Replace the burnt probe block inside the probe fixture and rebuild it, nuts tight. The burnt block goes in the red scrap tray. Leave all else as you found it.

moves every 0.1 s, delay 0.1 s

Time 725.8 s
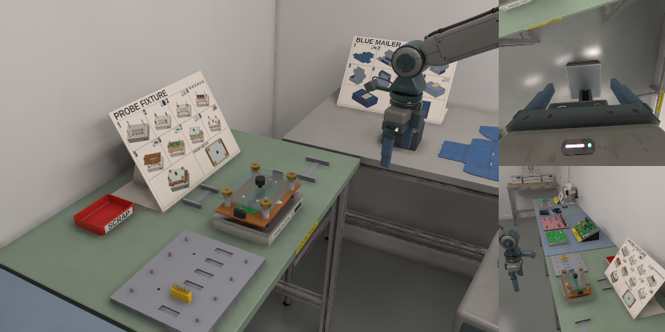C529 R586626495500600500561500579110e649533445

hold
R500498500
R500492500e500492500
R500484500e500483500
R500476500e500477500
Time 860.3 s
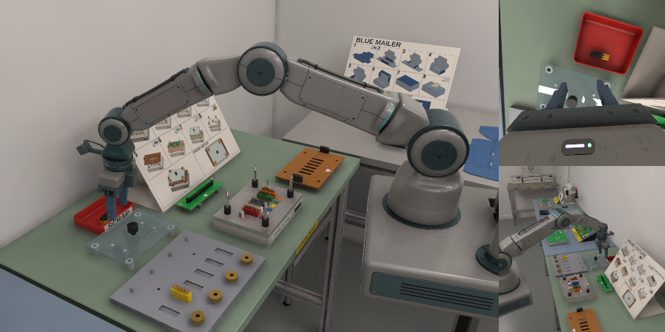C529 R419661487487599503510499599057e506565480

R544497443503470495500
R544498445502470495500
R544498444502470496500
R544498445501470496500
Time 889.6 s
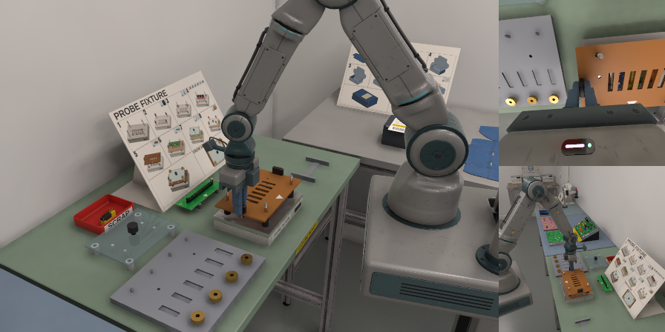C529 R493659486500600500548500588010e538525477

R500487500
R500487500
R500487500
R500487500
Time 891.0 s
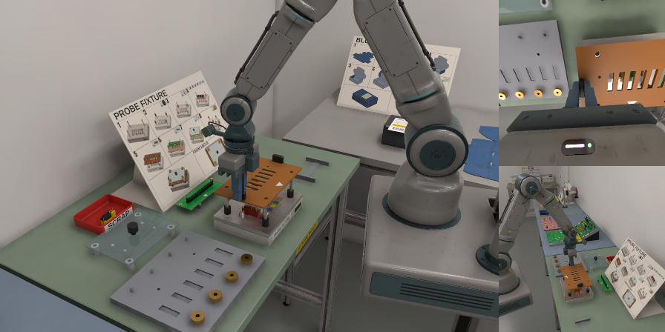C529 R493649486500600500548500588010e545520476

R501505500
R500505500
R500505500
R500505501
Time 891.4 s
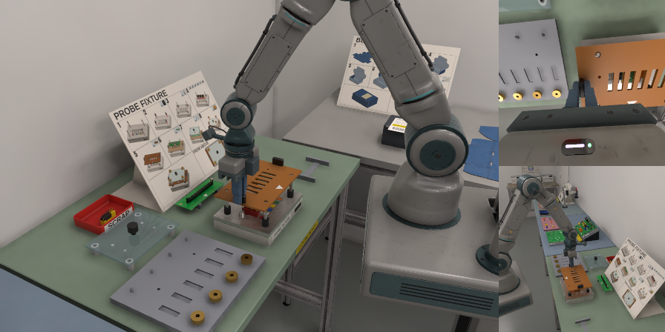C529 R493652486500600500548500588010e543522476

R501505500
R501504500
R500504500
hold
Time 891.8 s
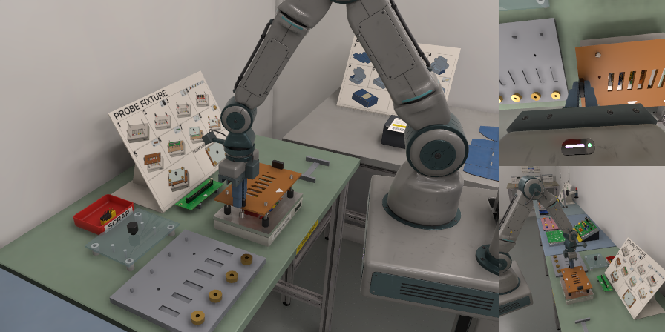C529 R493654486500600500548500588010e541523477

hold
hold
R500504500
R500510500
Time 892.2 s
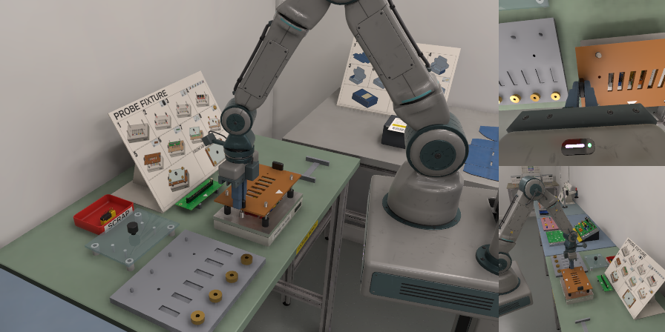C529 R493655486500600500548500588010e540523477

R501514500
R501514500
R501513500
R500511501
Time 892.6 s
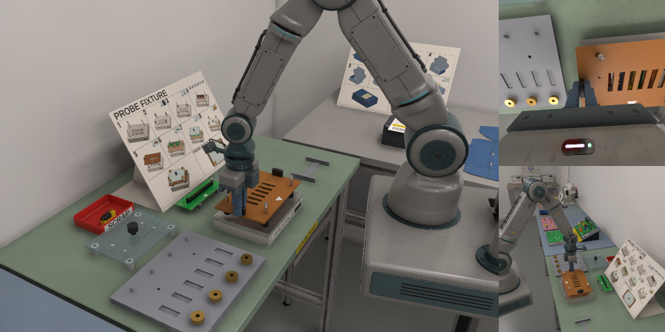C529 R493661486500600500548500588010e537526477

R500506501
hold
hold
R500499500
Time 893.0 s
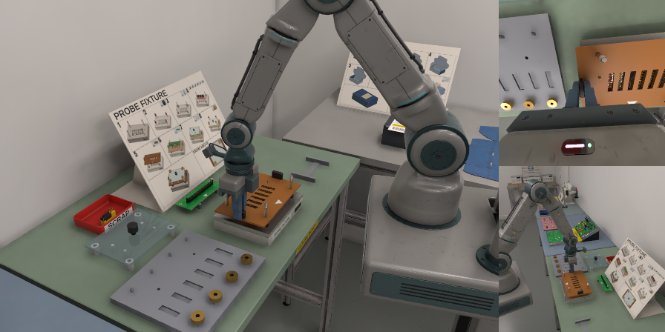C529 R493663486500600501548499588010e535527477

hold
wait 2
R500500500500500500521
hold
hold
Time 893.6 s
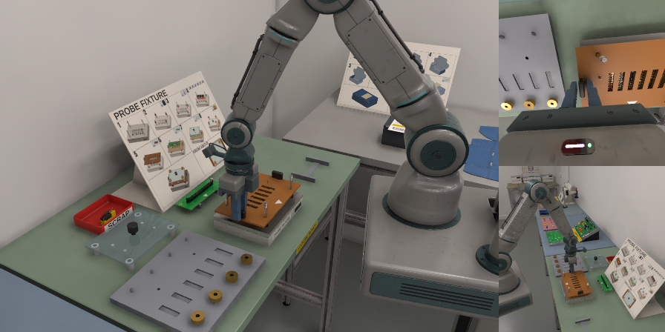C529 R493663486500600501548499588030e535527477

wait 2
R500492500
R501481501
R500468503500493500500
R497462505500485500500
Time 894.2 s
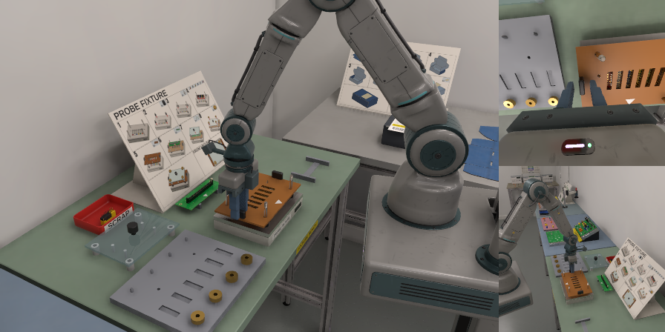C529 R493658486500600501547499588031e540523477

R488470517500476500500
R480485531500470500500
R472496545500466500500
R467499552500465500500
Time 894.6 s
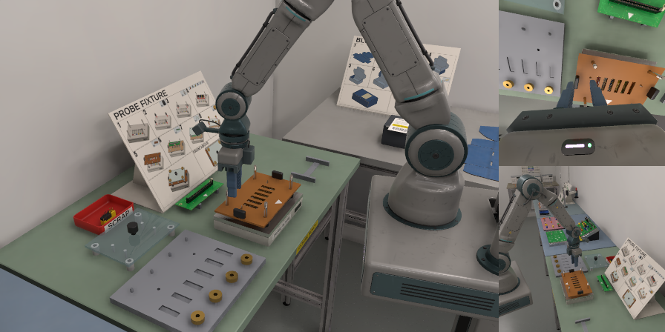C529 R487647495500600501513499599031e543523485

R469500549500466500500
R474501541500466500500
R477508535500465500500
R478517534500465501500
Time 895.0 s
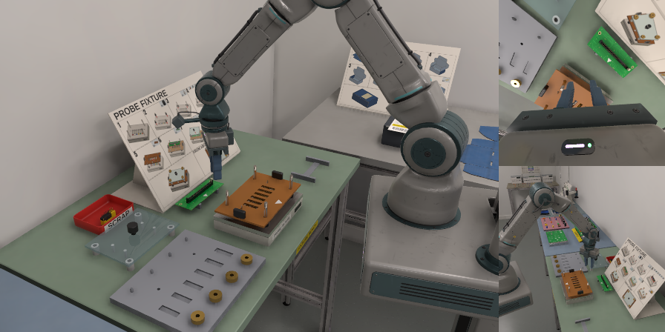C529 R477648512501600500470500595031e539530496

R476527537500466501500
R475533540500466501500
R481534531501470501500
R490532517501476501500
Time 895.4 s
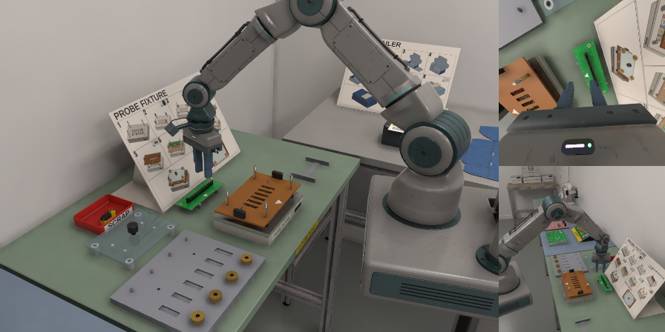C529 R467657527501600499428501569031e533544510

R496522505501485501500
R499512501
R500504500
hold
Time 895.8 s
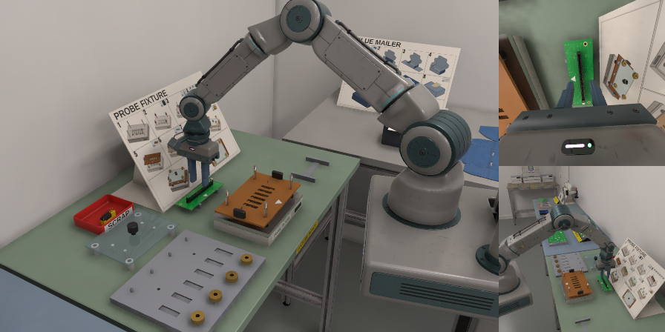C529 R464667532501600500414500550031e530552515

hold
R500500500
R500501500
R500507500
R500514500
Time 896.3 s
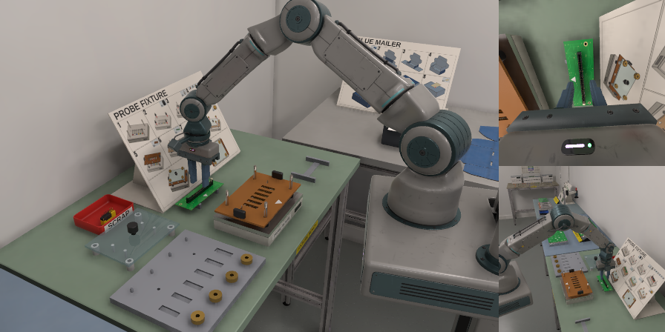C529 R464668532500600500414500551031e529553515

R500518500
R500517500
R500511499
hold
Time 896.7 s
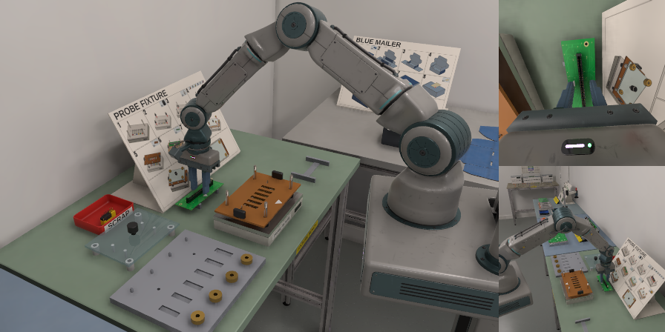C529 R465674532501600500414500551031e527556516

R500500500
R500500500500500500470
hold
hold
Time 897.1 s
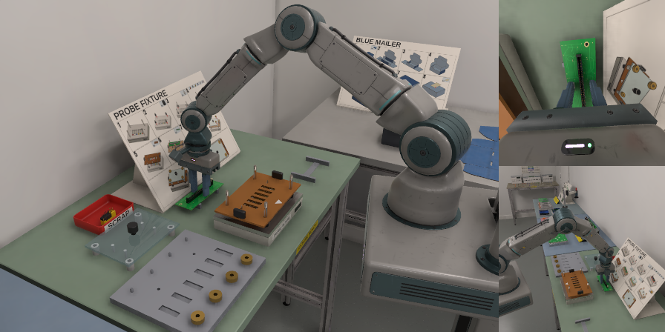C529 R464675532500600500414500551028e527557516

hold
hold
hold
R501487500
R503473499
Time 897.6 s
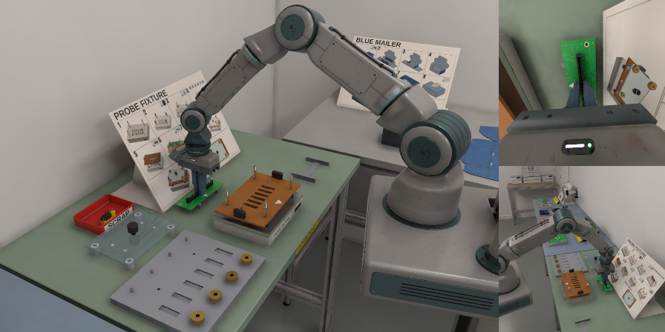C529 R464674532501600500414500551007e528556516

R514458492
R528451485500499499500
R537449481
R538455480
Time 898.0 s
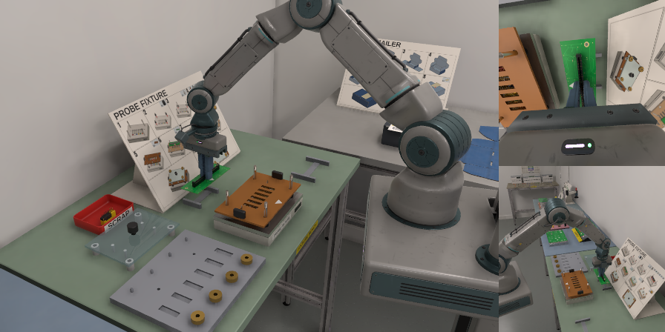C529 R472657528500600501414500550007e535544513

R534471482499499500500
R531485484
R538495480500499499500
R547499475
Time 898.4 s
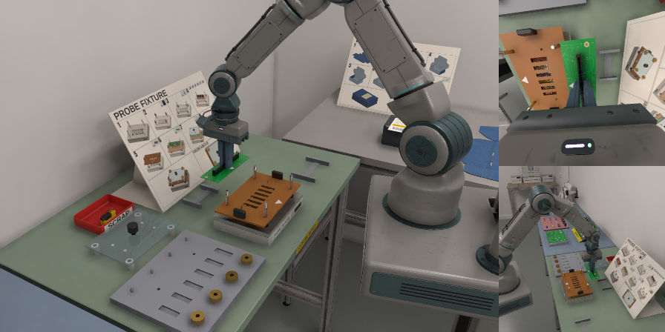C529 R488647519500600500413500549007e550527504

R550504473500499500500
R545509477
R529519486500499499500
R513525493500499499500
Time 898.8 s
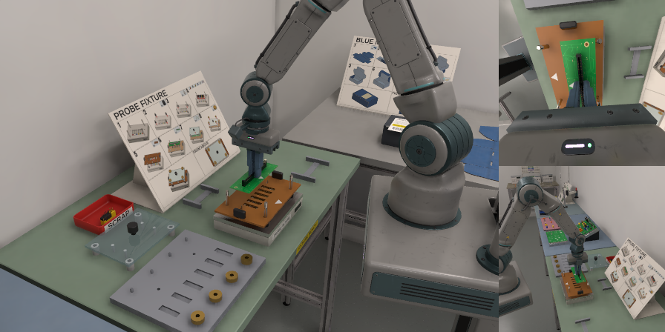C529 R505649510500600500413500549007e556521499

R503522497
R501512500
hold
R500501500
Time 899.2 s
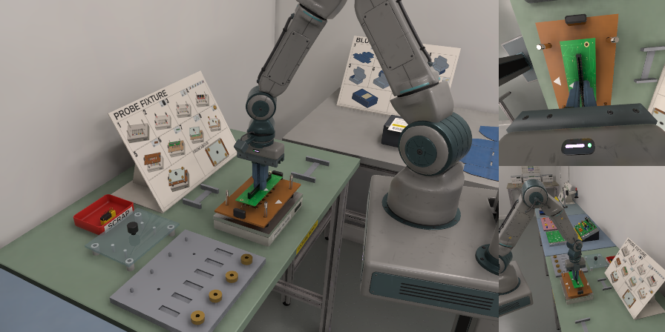C529 R506656509501600500412500548007e552523501

hold
hold
hold
R500501500
R500504500
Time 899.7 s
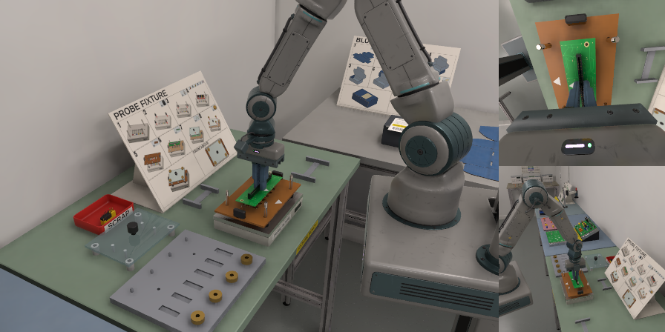C529 R506657509501600500412500548007e552524501

R500505500
R500505500
R500505500
R500506500
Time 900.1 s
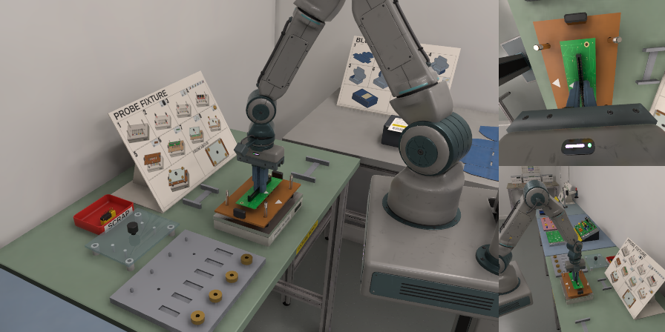C529 R506659509501600500412500548007e551525501

R500506500
R500505500
R500505500
R500505500
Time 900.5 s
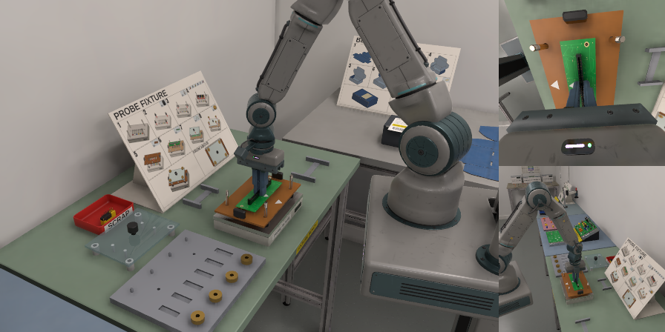C529 R506661509501600500412500548007e549526502

R500505500
R500505500
hold
hold
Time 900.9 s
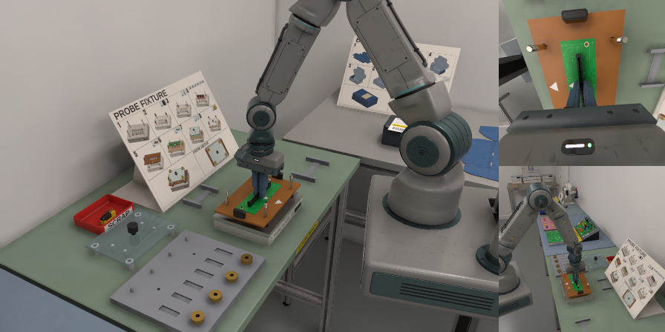C529 R506663509500600500412500548007e548527502

R500500500
hold
hold
hold
R500500500500500500523
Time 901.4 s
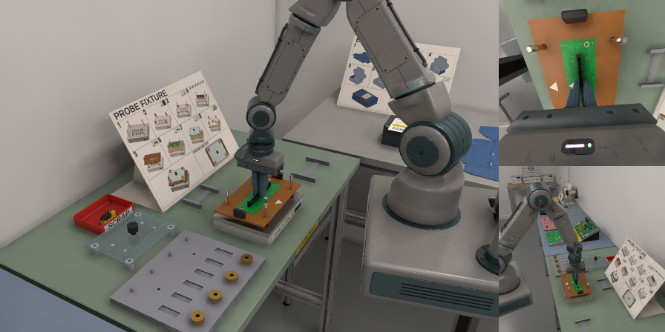C529 R506663509500600500412500548007e548527502

hold
hold
hold
hold
R500493501
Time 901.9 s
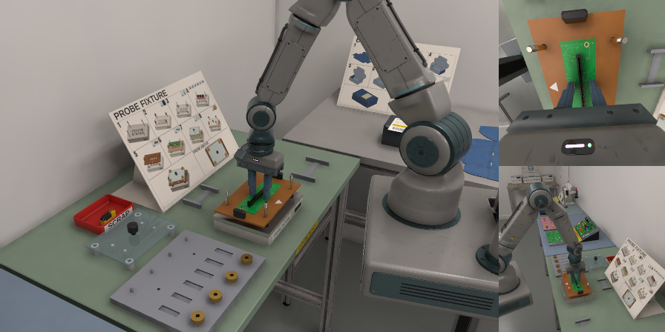C529 R506663509500600500412500548030e548527502

R501483501500500500514
R498472500500505500500
R493465497500512500500
R477470491500520500500
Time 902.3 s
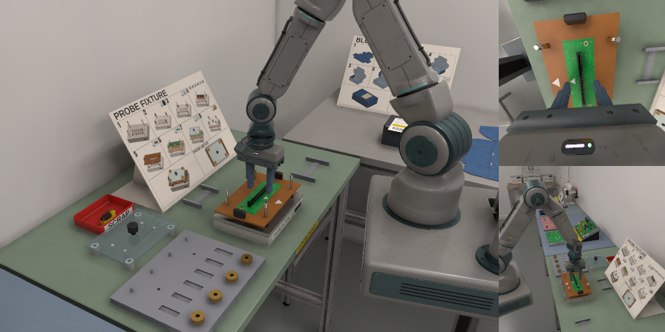C529 R506656509500600500413500550044e552523501

R459483484500526500500
R444494479499529500500
R437499477499530500500
R441501478500531500500
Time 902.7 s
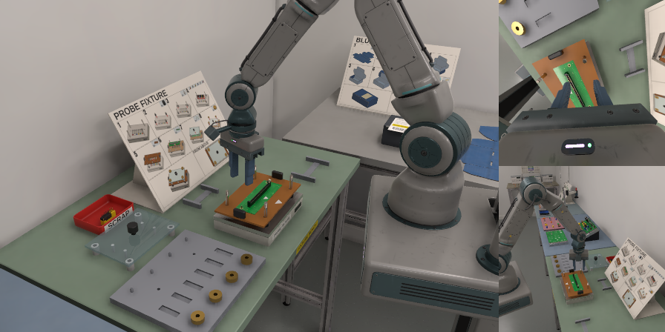C529 R488648503500600500439500579044e544525493

R449503480500531500500
R449506480500531500500
R443509479499531500500
R436512477500531500500
